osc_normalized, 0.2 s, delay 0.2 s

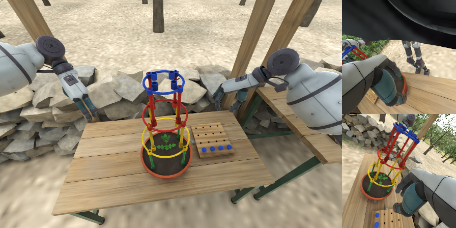R 603 -219 483, -1 1 -100, 32 95 1, 32, tips 21 32 153, 33 85 155, 9 84 155. L 546 393 483, -2 -1 -100, 60 80 -2, 56, tips 22 -19 153, 33 -96 154, 9 -96 154. Head 3 46. Camera 136 4 909, 70 4 -72, 5 -100 0

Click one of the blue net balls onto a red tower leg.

[0.037, -0.096, -0.289, 0.000, -0.009, 0.033, 0.45, 0.000, 0.000, 0.000, 0.000, 0.000, 0.000, 0.000, 0.000, 0.000, 0.000, 0.000, 0.000, 0.000, 0.000, 0.000, 0.06, 0.000, 0.000, 0.000, 0.000, 0.000, 0.000, 0.000, 0.000, 0.000, 0.000, 0.000]
